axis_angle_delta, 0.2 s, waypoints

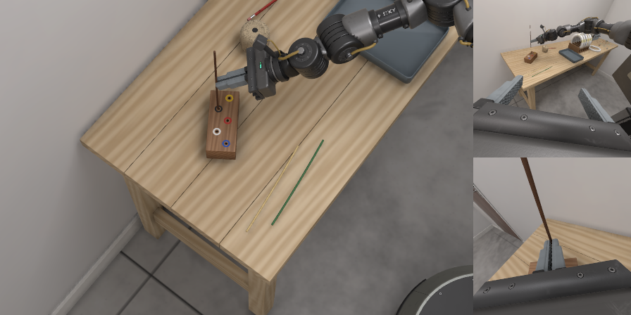R 695 -571 179, 91 -6 -42, -9 -100 -4, 3. L 450 97 368, 6 -93 -37, -100 -3 -9, 110. Camera 742 267 1751, -3 -38 -92, -99 13 -2

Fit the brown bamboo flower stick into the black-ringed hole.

right position: -0.2 0.0 -0.2; gripper: 0.0
left position: 0.0 0.0 0.0
